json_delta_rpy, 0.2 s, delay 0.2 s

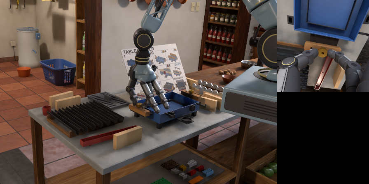R 580 32 110, 0 -1 -100, -99 14 0, 21, tips 0 -24 175, 30 122 159, 0 21 177, -30 120 162. Base. Camera -73 1109 599, 49 -80 -33, -84 -54 5

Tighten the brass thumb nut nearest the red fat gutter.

{"arm": {"rotation": {"roll": 0.1, "pitch": 0.0, "yaw": -18.9}, "grip": 0.03, "thumb": {"thumb_x": 0.0, "thumb_y": 1.3, "thumb_z": 0.0}, "index": {"index_x": 0.0, "index_y": -5.0, "index_z": 3.8}, "ring": {"ring_x": 0.0, "ring_y": -3.1, "ring_z": 2.1}}}
